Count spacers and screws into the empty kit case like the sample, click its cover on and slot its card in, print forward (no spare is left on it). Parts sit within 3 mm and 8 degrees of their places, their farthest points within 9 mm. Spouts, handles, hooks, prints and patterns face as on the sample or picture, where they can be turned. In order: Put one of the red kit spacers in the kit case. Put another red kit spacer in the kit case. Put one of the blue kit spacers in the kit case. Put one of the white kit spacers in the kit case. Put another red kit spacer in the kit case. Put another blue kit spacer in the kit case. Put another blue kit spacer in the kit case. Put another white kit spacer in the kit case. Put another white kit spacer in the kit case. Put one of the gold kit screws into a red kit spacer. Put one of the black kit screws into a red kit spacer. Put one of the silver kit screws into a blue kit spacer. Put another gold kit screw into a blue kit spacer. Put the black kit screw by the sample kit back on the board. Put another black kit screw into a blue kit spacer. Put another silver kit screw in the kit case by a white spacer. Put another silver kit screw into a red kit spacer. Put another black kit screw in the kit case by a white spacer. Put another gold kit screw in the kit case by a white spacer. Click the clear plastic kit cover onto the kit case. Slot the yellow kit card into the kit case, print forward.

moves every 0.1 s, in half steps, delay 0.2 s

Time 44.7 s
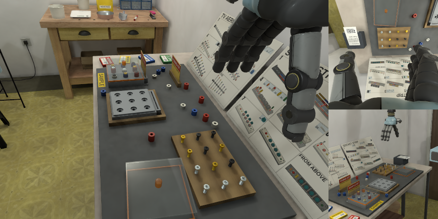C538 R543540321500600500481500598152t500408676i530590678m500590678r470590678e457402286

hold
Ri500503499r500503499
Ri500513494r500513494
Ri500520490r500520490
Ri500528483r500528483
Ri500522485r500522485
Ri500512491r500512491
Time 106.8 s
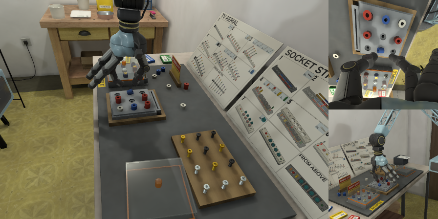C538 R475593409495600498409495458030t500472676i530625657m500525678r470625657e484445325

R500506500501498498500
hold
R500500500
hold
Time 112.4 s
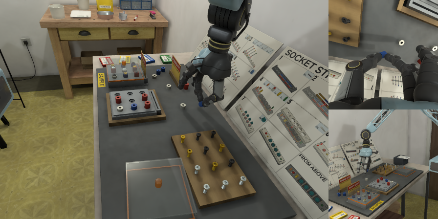C538 R544597391497600505457495590006t500484675i530595676m500513678r470595676e493452318

R519534495499518497500
R514532496501514498500
R508530498500508500500
R504524498500504500500
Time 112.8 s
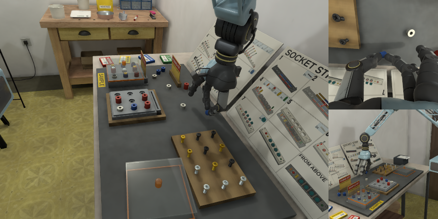C538 R549604390499600505471495596006t500484675i530595676m500513678r470595676e496457321

R500514500
R498512499t500502499i500502500m500493497r500502499
R500514500i500504498r500505498
Ri500505498m500493498r500506497
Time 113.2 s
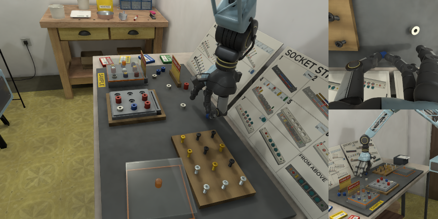C538 R549607390499600505473495596005t500485675i530596676m500513677r470595676e497459321

Ri500505497r500505497
hold
Rt500502500i500502499m500495499
Rt500501500i500499501m500498500r500500501
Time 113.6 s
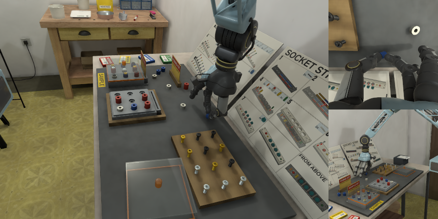C538 R550607390499600505473495596006t500484674i530602673m500513677r470601673e497459321

Rt500499500i500498501m500501500r500498501
R500514500
Rt500498500m500501500
Rt500498501
Rt500496501m500503501
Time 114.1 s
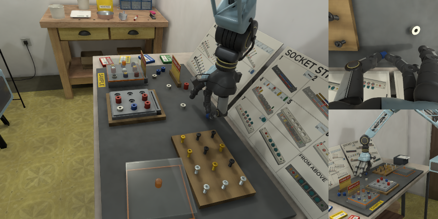C538 R550607390499600505473495596007t500484674i530600674m500514676r470599674e497459321

Rt500490501i500508496m500509501r500509496
Rt500487502i500516490m500512502r500517490
Rt500488501i500518488m500511501r500518488
Rt500494501i500515489m500504501r500514490
